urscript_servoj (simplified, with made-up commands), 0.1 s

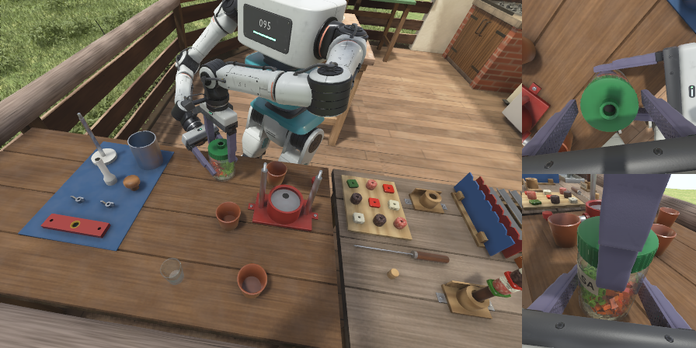R joints 35 31 -64 93 -78 40 -67, 406 79 47, 0 91 -42, 100 0 0, 88. L joints 93 26 -101 107 90 -81 -103, 406 73 122, 0 0 -100, -6 -100 0, 106. Torso joints 375. Base. Camera 764 568 670, -51 -44 -74, -70 71 6
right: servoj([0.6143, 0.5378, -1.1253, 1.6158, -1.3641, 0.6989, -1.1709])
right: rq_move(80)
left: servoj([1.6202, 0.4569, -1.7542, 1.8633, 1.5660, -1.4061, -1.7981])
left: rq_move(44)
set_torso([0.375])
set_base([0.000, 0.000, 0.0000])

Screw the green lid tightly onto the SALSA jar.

right: servoj([0.6160, 0.5336, -1.1224, 1.6071, -1.3565, 0.7072, -1.1812])
right: rq_move(107)
left: servoj([1.6202, 0.4578, -1.7538, 1.8639, 1.5654, -1.4048, -1.8253])
left: rq_move(43)
set_base([0.000, 0.000, 0.0002])
